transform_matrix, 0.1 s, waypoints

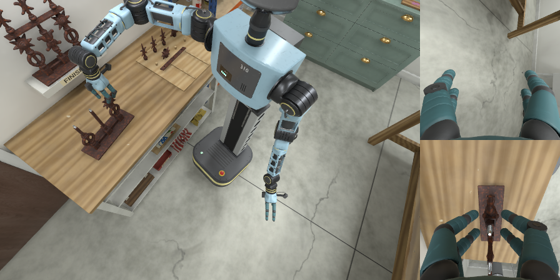R 508 -411 1050, 2 -1 -100, -34 94 -2, 37, tips 19 -27 131, 19 26 131, -19 26 131, -19 -26 131. L 196 516 618, 41 59 -70, 69 30 66, 112, tips 19 66 131, 19 -66 131, -19 -66 131, -19 66 131. Base. Camera 596 302 1827, -34 -26 -90, -72 69 7
right matrix: -0.940 -0.341 0.022 0.508 -0.341 0.940 -0.014 -0.411 -0.015 -0.021 -1.000 1.050; gripper: 0.037; thumb: 0.019 -0.027 0.131; index: 0.019 0.026 0.131; middle: -0.019 0.026 0.131; ring: -0.019 -0.026 0.131
left matrix: -0.598 0.689 0.409 0.196 0.751 0.304 0.587 0.516 0.280 0.658 -0.699 0.618; gripper: 0.112; thumb: 0.019 0.066 0.131; index: 0.019 -0.066 0.131; middle: -0.019 -0.066 0.131; ring: -0.019 0.066 0.131
base: 0.000 0.000 0.000

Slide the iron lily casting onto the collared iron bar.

right matrix: -0.937 -0.349 0.014 0.507 -0.349 0.937 -0.003 -0.413 -0.012 -0.008 -1.000 1.090; index: 0.019 0.027 0.131; ring: -0.019 -0.027 0.131
left matrix: -0.591 0.694 0.412 0.196 0.755 0.295 0.585 0.517 0.284 0.657 -0.698 0.617
